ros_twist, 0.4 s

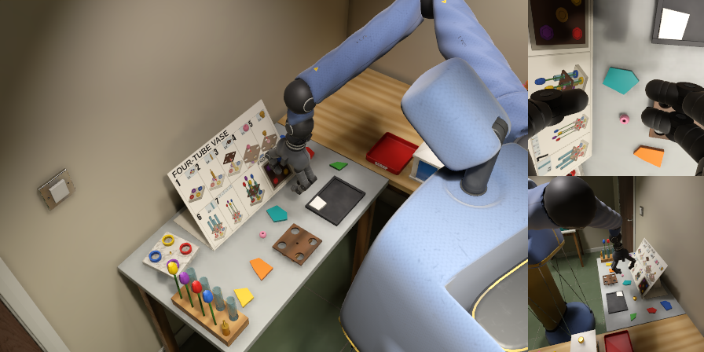R 672 -31 166, 18 6 -98, -94 -29 -19, 53, tips 0 -39 164, 15 37 164, -15 37 164. Base. Camera -281 578 1460, 58 -32 -75, -53 -84 -5

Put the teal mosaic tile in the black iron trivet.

twist: {linear: {x: 0.008, y: 0.030, z: -0.091}, angular: {x: -0.25, y: 0.15, z: 1.38}}
gripper: {position: 0.054}
thumb: {thumb_x: 0.000, thumb_y: 0.000, thumb_z: 0.000}
index: {index_x: 0.000, index_y: 0.000, index_z: 0.000}
middle: {middle_x: 0.000, middle_y: 0.000, middle_z: 0.000}
cmd_vel: {linear: {x: 0.000, y: 0.000}, angular: {z: 0.000}}
